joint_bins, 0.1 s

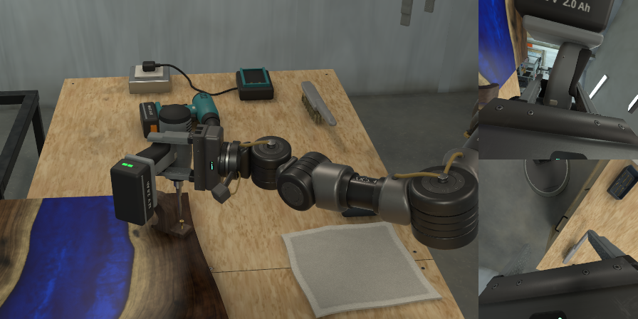R joints 156 -6 -116 97 -41 61 -155, 385 49 340, 0 0 -100, 0 100 0, 110. L joints 117 101 -126 100 13 -32 -9, 519 774 240, 85 53 0, 1 -2 100, 59. Torso joints 777. Camera -240 1454 851, 54 -66 -52, -77 -64 0

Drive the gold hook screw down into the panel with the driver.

128 128 128 128 128 128 128 255 128 128 128 128 128 128 128 114 128
